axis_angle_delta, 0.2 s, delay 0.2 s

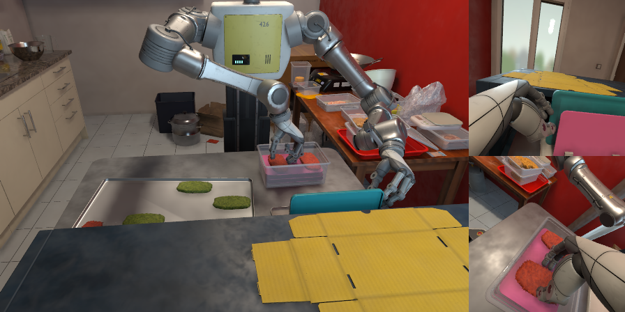R 464 72 74, 1 -30 -95, -5 95 -30, 43, tips 14 21 134, 26 80 136, 7 80 136, -11 43 72. L 762 258 115, 43 -63 -64, -90 -33 -28, 15, tips 16 -35 134, 25 -66 136, 7 -66 135, -11 -44 71. Base. Camera 1420 -132 614, -87 4 -48, 5 100 -1

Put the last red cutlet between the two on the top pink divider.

right position: 0.1 -1.1 0.0; rotation: -0.99 -0.12 0.00 2.5; gripper: 3.9; thumb: 0.0 0.2 0.0; index: 0.0 -0.2 0.0; middle: 0.0 -0.2 0.0; ring: 0.0 0.0 -0.1
left position: 0.0 -0.2 0.1; rotation: 0.97 -0.10 -0.20 0.1; gripper: 1.5; thumb: 0.0 0.0 0.0; index: 0.0 0.0 0.0; middle: 0.0 0.0 0.0; ring: 0.0 0.0 0.0
base: 0.0 0.0 0.0
